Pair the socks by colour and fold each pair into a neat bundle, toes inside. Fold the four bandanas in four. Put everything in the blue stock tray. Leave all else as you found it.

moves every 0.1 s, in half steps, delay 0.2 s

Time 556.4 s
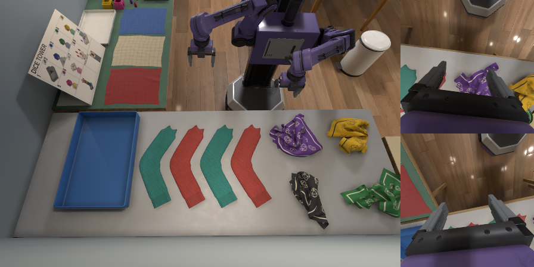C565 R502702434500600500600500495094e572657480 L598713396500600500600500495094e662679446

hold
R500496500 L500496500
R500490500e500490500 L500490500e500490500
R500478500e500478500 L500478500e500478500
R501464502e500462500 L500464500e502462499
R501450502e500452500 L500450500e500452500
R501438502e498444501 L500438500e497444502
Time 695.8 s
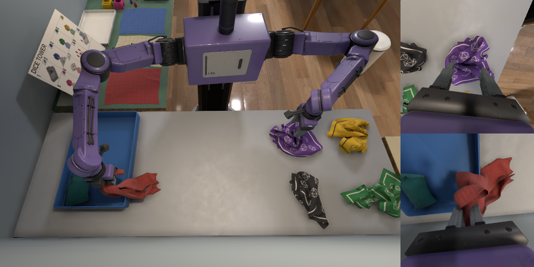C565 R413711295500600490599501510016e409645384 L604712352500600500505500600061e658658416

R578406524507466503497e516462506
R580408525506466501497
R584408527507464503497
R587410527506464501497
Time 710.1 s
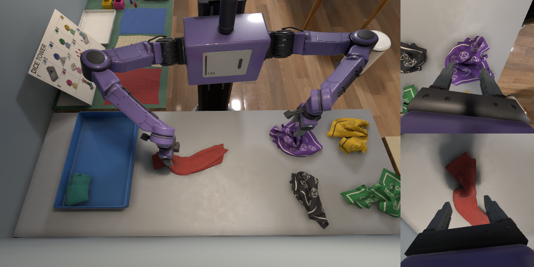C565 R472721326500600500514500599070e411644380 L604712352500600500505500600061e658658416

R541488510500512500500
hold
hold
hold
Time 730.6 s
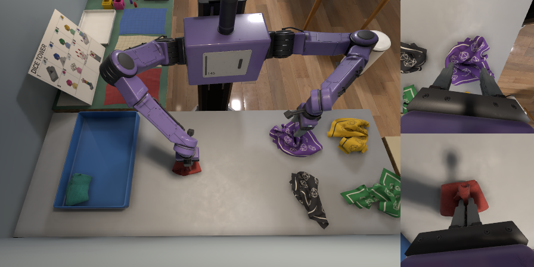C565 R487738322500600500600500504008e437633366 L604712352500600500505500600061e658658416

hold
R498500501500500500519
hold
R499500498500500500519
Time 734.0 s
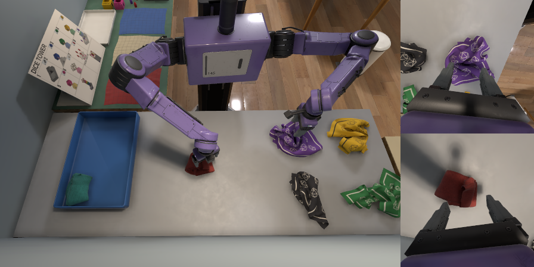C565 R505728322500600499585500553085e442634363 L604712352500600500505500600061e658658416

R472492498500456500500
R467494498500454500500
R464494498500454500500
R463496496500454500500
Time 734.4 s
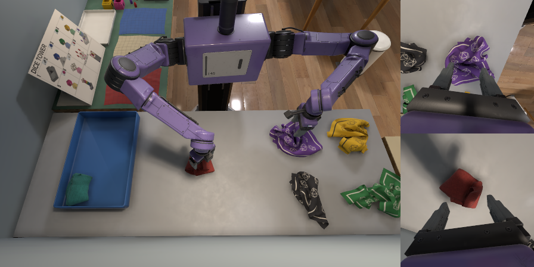C565 R501727322500600500569500572088e437636364 L604712352500600500505500600061e658658416

R463496496500456500500
R468498496500462500500
R474500498500470500500
R483500500
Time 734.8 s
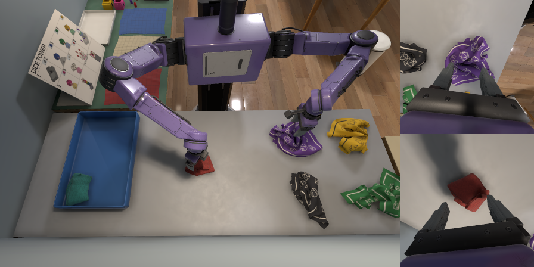C565 R495726321501600500549500587088e431639366 L604712352500600500505500600061e658658416

hold
hold
hold
R500504500500490500487e495512496
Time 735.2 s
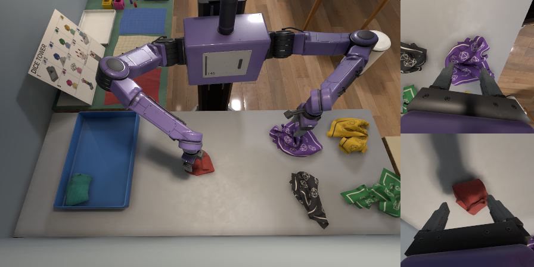C565 R492726321501600500539500592088e429640367 L604712352500600500505500600061e658658416

R500508500500480500465
R500516500500468500500
R502522499500462500484
R502530499500462500500
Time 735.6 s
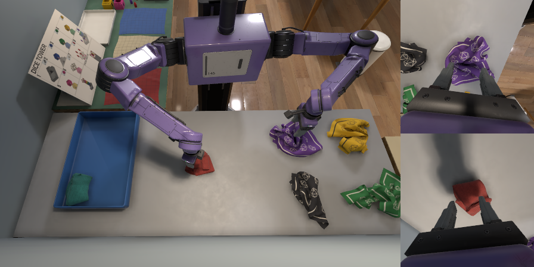C565 R492727321501600500531500595053e428641366 L604712352500600500505500600061e658658416

R504538499500464500493
R509546499500472500500
R516550499498478501500
R526542499e521524478
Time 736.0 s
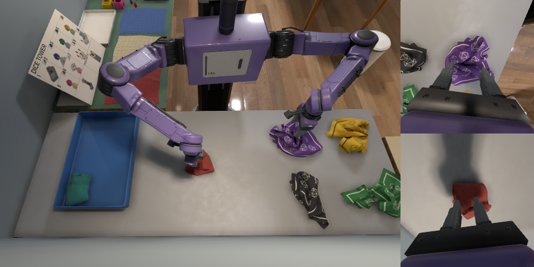C565 R493733321500600500511500599030e429645364 L604712352500600500505500600061e658658416

R536528499500492500500
R549514497
R557508497
R564504497
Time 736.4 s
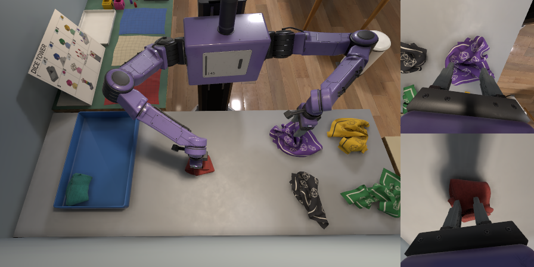C565 R498739321500600500505500600030e433648360 L604712352500600500505500600061e658658416

R562504498
R562506498
R560508499e550508480
R565508499e552512481
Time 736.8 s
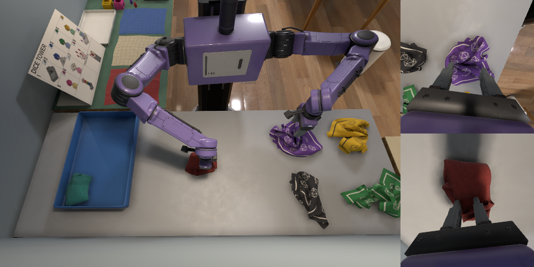C565 R508739320500600500505500600030e442648357 L604712352500600500505500600061e658658416

R565508499499500498504e551514482
R550498499
R530484498499500498514
R513462501
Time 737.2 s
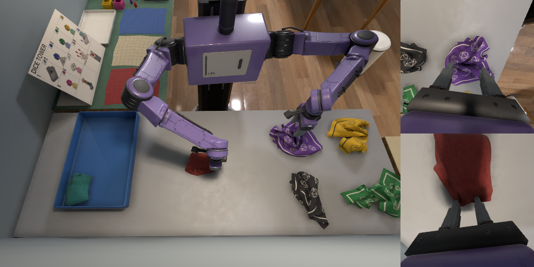C565 R518741320500600500505500600034e450650354 L604712352500600500505500600061e658658416

R503446501500500500513
R496444501
R486454500500500500514
R471466501500498500500
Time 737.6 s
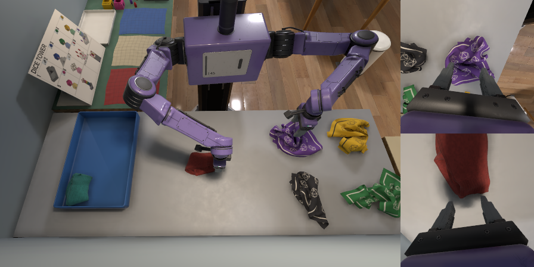C565 R520734320500600500505500600061e450646355 L604712352500600500505500600061e658658416

R457474501500498500512e457490515
R443480503500496500500e449494518
R437486504500496500507e446496520
R442492504501496502500e450500520
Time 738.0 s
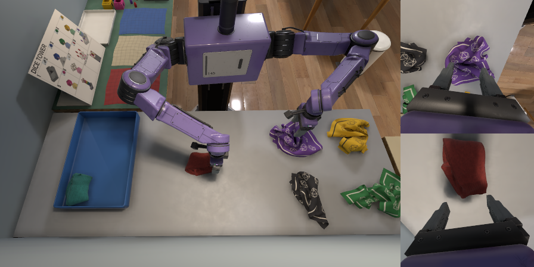C565 R514728320501600500504500600087e444644357 L604712352500600500505500600061e658658416

R451494503
R470498502501498502500
hold
hold
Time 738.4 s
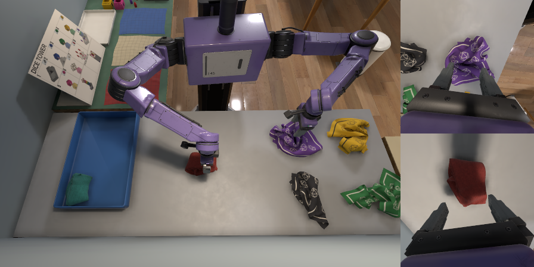C565 R506727321500600500502500600094e437644360 L604712352500600500505500600061e658658416

hold
hold
R495506503497500499500
R492514506494500499500
R488524511492500498500
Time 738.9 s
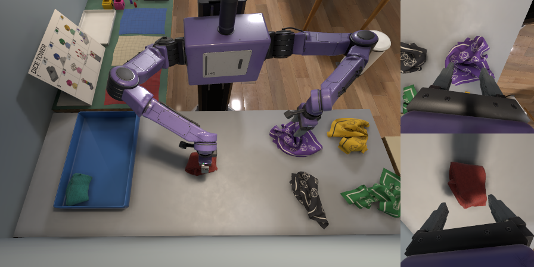C565 R505728321500600500502500600094e437644360 L604712352500600500505500600061e658658416

R486534512490500500500
R486542512491500501500
R490546510493500500500
R493550507496500501500
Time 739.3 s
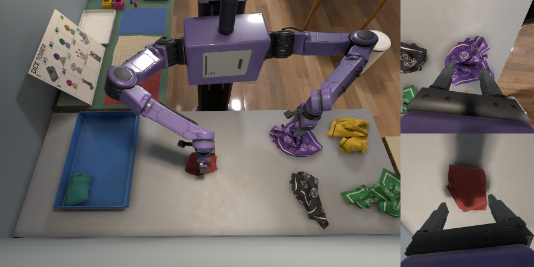C565 R503732322500600495502505600094e434644361 L604712352500600500505500600061e658658416

R497550502e500524490
R498550501e504528488
R500546500
R500536500
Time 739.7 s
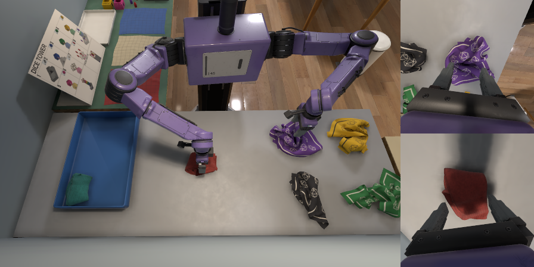C565 R502740323500600493502507600094e435648360 L604712352500600500505500600061e658658416

R500526500
R500516500
R500512500
R500508500
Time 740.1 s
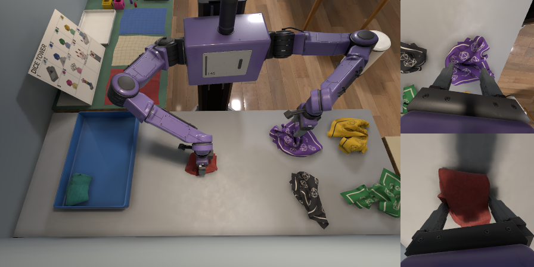C565 R502746323500600493502507600094e436650358 L604712352500600500505500600061e658658416

hold
hold
R500502500500500500490
R500502500500500500490
R500502500500500500490
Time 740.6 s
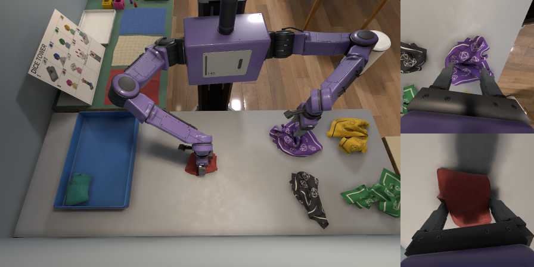C565 R502746323500600493502507600094e436651358 L604712352500600500505500600061e658658416

R500502500502500499490
R500502500502500499490
R500502500502500499490
R500502500503500501490
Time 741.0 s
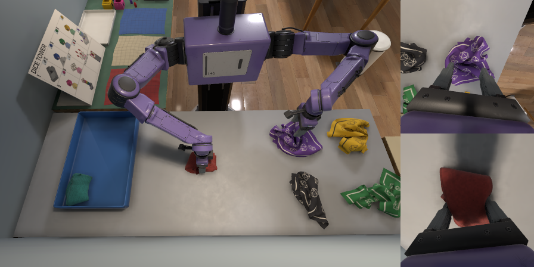C565 R502747323500600493502507600069e436651358 L604712352500600500505500600061e658658416

R500502500503500501490
R500502500503500501490
R500504500502500499490
R500504500502500499490
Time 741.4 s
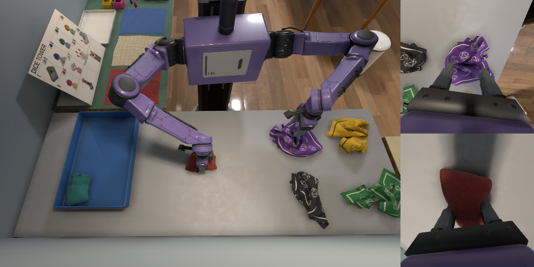C565 R502746323500600494502506600050e436651358 L604712352500600500505500600061e658658416

R498504501503500501490
R498504501503500501490
R498504501503500501490
R498506501503500501490
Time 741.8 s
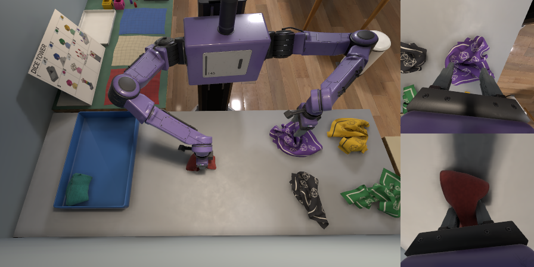C565 R502746323500600495501505600032e436651358 L604712352500600500505500600061e658658416

R498506501503500501490
R498506501503500501490
R498506501503500501490
hold
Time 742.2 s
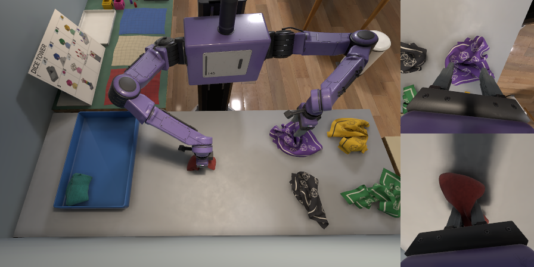C565 R502746323500600495502505600018e436651358 L604712352500600500505500600061e658658416

hold
hold
R498494501504500499500
R498482501506500498504
R496464501507500500500
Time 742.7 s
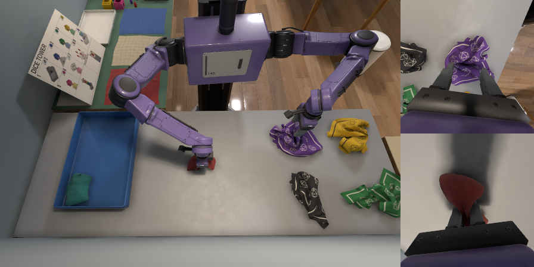C565 R502746323500600496502504600017e436651358 L604712352500600500505500600061e658658416

R494448499
R489438498504502499500e484476516
R486432497503506501500e479474519
R475434495503510501500e473474524
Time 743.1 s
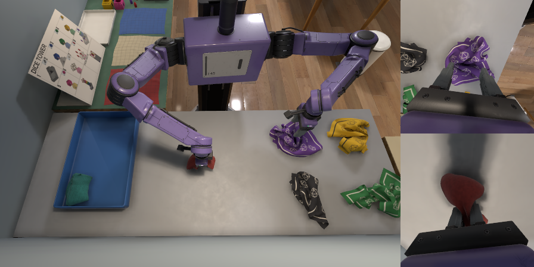C565 R501739322500600499502501600017e435648360 L604712352500600500505500600061e658658416

R469434494501514502500e474472525
R458436492500520500500e467474530
R453438491500526500500
R446444489500528500500
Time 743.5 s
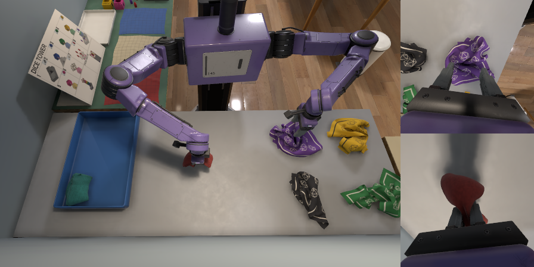C565 R497728322500600500509500600017e430644364 L604712352500600500505500600061e658658416

R444450490501530502500
R452460490501526502500
R460468491501522502500
R474480494500514500500
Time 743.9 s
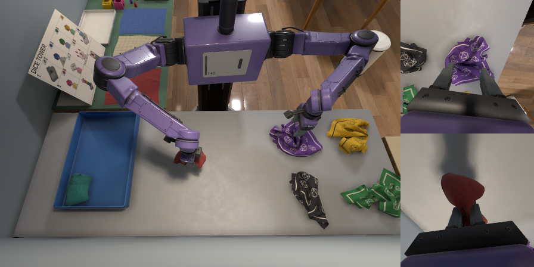C565 R488720320500600500525500597016e425640369 L604712352500600500505500600061e658658416

hold
hold
hold
hold
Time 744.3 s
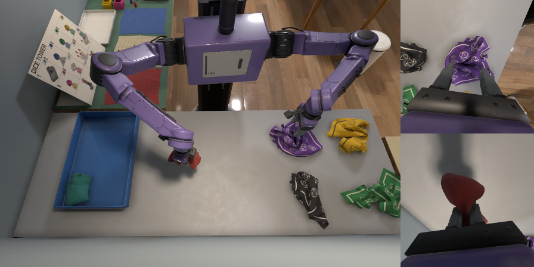C565 R485717319500600500530500595016e423639371 L604712352500600500505500600061e658658416

hold
hold
hold
R500500500500502500500
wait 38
R489496498500506500500
R474492494500512500500
R454486490500522500500e475506520
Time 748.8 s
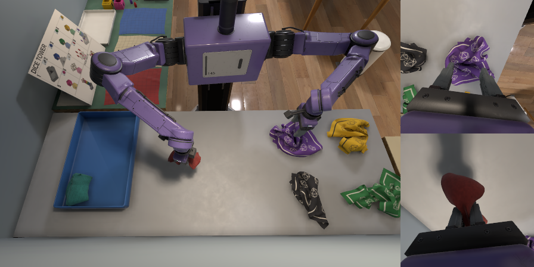C565 R485717319500600500531500595016e423639371 L604712352500600500505500600061e658658416

R439484486500528500500
R425482484500534500500
R419484481500536500500
R413486480501538502500
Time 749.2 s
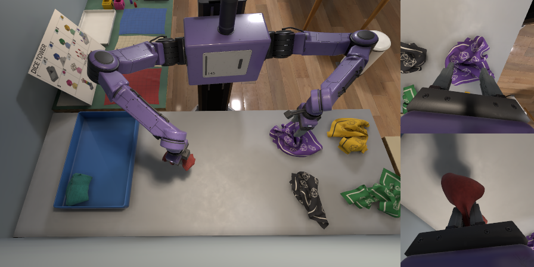C565 R476715317500600499544500590016e418640375 L604712352500600500505500600061e658658416

R412490478501540502500
R411490477501540502500e472510527
R411494477500540500500e473516524
R411496477500540500500e474516523
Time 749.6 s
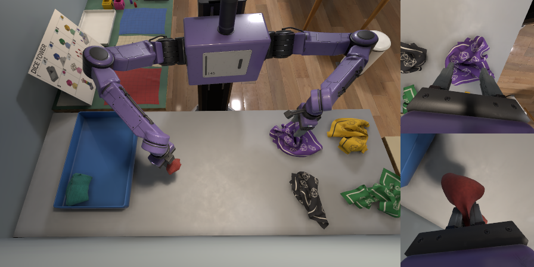C565 R462713314500600500562500578016e413641380 L604712352500600500505500600061e658658416

R409498478500540500500e478514520
R408498476501540502500e483512517
R407498475501540502500
R403500472501540502500
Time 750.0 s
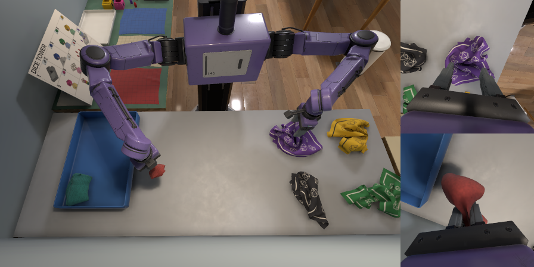C565 R447713310501600500578499563016e409643384 L604712352500600500505500600061e658658416

R397504471498542501500
R388508468498546501500
R381514466498548501500
R378520465500550500500e501518487
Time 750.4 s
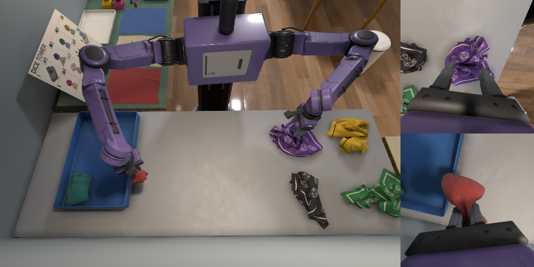C565 R431713305501600500590499543016e408645385 L604712352500600500505500600061e658658416

R382524463501548502500e505524479
R391530466499544503500e509522474
R403532470499538503500e513520469
R424536475498530501500
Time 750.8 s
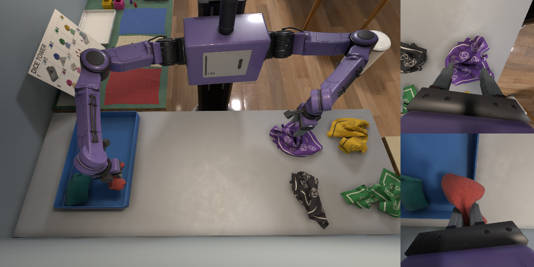C565 R411717300501600501599499517015e408648382 L604712352500600500505500600061e658658416

R446540479498524501500
R468556486
R483572490498508501500
R491588494
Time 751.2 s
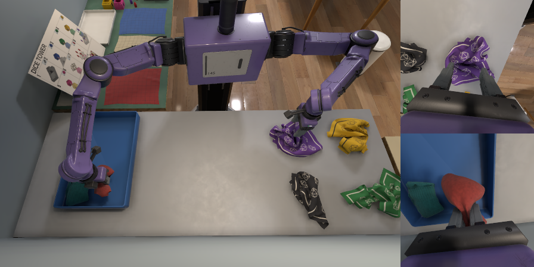C565 R401723296500600500600500502015e411651378 L604712352500600500505500600061e658658416

R495596493500504500500
R498590497
R501574497
R500546500
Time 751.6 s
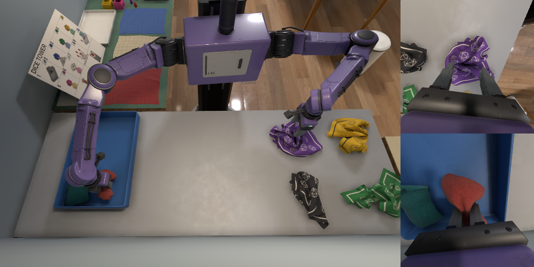C565 R399738295500600501600500500015e413657373 L604712352500600500505500600061e658658416

R500522500
hold
hold
hold
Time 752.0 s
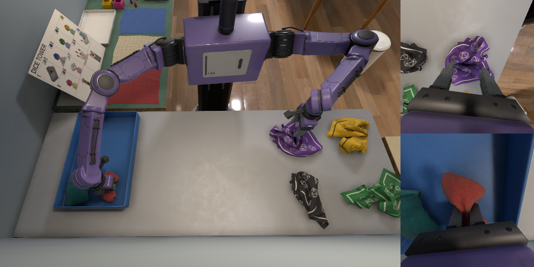C565 R399744295500600500600500500015e413659372 L604712352500600500505500600061e658658416

R500502500500500500516
hold
hold
hold
hold
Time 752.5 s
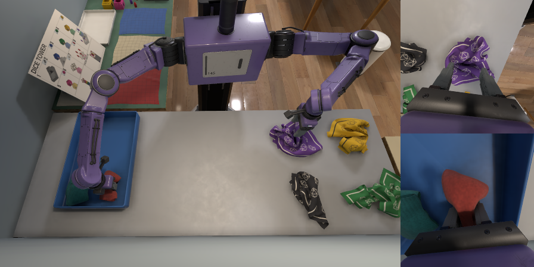C565 R399744295500600500600500500031e413659372 L604712352500600500505500600061e658658416

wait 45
R500500500500500500519
hold
R500502500
hold
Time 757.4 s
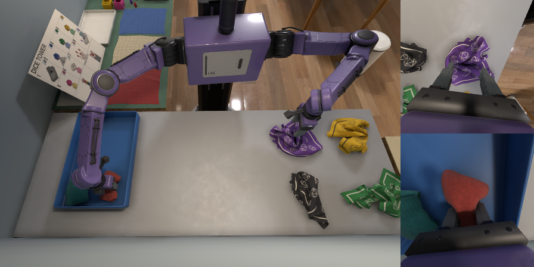C565 R399744295500600500600500500050e413659372 L604712352500600500505500600061e658658416

R500500500500500500520
R500500500
R500500500500500500519
hold
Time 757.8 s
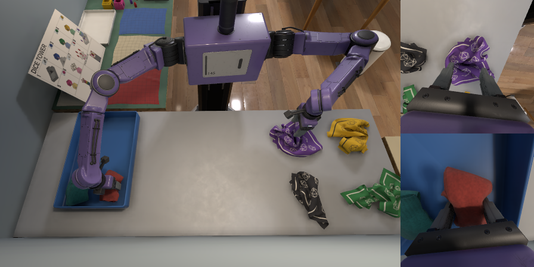C565 R399744295500600500600500500070e413659372 L604712352500600500505500600061e658658416

R500502500
hold
hold
hold
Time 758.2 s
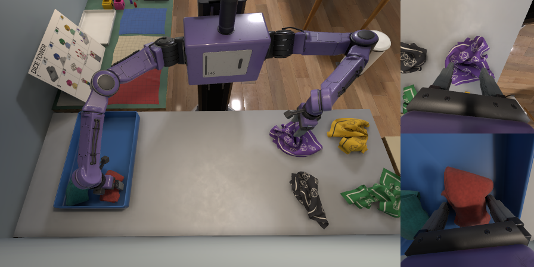C565 R399744295500600500600500500090e413659372 L604712352500600500505500600061e658658416

R500482500
R501464502e490490514
R501438502
R499424503
R501416504
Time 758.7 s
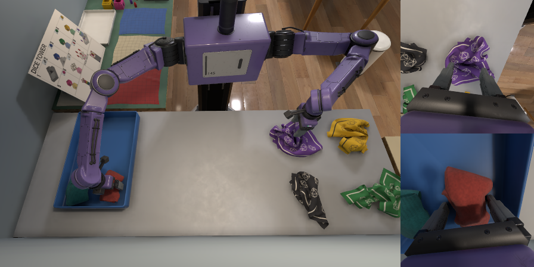C565 R399741295500600500600500500090e412658374 L604712352500600500505500600061e658658416

R502418506
R511424509500498500500
R523430516500496500494
R540436523500494500500
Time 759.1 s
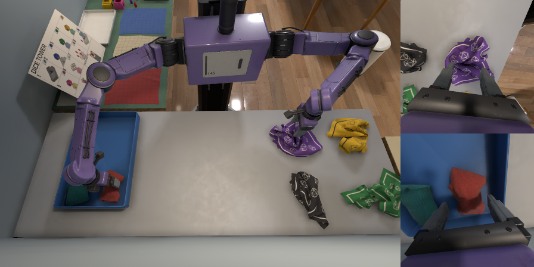C565 R400728296500600500600500500090e411653377 L604712352500600500505500600061e658658416

R556440532500494500495
R573446539502492499500e481476543
R588452546502490499494e481478543
R597462549502488499500e483484539
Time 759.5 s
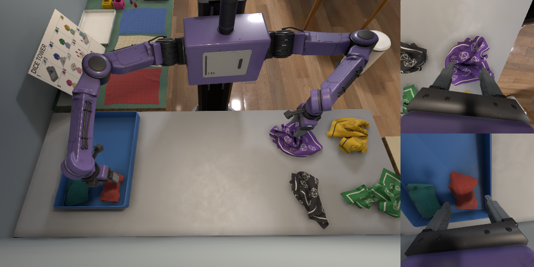C565 R406718299500600499600500503079e408647383 L604712352500600500505500600061e658658416

R600470550502488499497e487484534
R590480545502490499500e492488523
R574486536502492499500e494492516
R548494523
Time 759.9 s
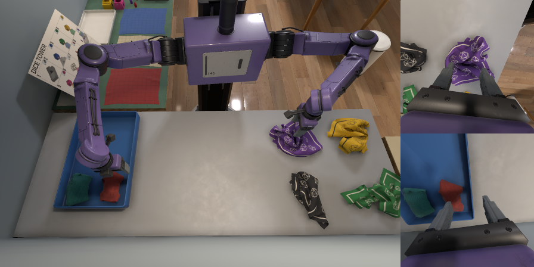C565 R421711307500600499600500509070e405645389 L604712352500600500505500600061e658658416

hold
R508500504
hold
R501500502
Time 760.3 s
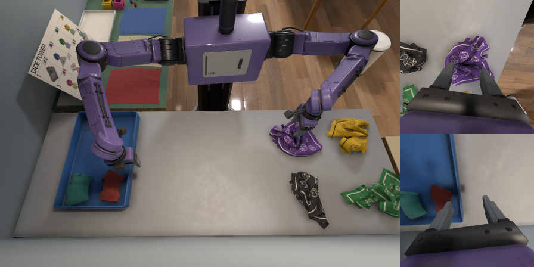C565 R429710311500600500599500512070e405644390 L604712352500600500505500600061e658658416

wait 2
Re500496500 Le501502502
R500502500e499490498 L500502500e503496501
Re498482497 Le503488501
Re498476494 Le502478499
